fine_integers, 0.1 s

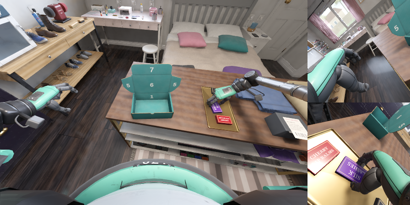R 462 -381 842, 1 0 -100, -9 100 0, 49, tips 15 15 124, 23 80 125, 6 80 125, -10 43 56, -22 42 51. L 367 394 1000, 42 -8 -90, -89 16 -43, 72, tips 15 -3 125, 24 -90 125, 6 -90 125, -10 -40 66, -21 -39 60. Base. Head 0 52. Camera 83 23 1375, 59 -1 -81, 0 -100 2
46201,-38053,84225,-1346,31269,21,4948,1512,1548,12406,2336,8019,12541,609,7972,12542,-990,4318,5552,-2193,4192,5053,36710,39425,99950,-18020,21632,-4933,7153,1542,-337,12486,2383,-8969,12523,627,-9011,12487,-952,-4001,6587,-2114,-3872,5953,0,0,0,-12,8998

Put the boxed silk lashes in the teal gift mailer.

46196,-38016,86783,-1349,31289,30,3448,1542,2908,12212,2285,7319,12491,654,7165,12329,-1001,4350,5543,-2124,4108,5092,36693,39483,99933,-18022,21636,-4909,7145,1546,-336,12489,2378,-8953,12524,628,-8994,12485,-953,-4000,6592,-2093,-3874,5963,-5,0,1,-9,8997
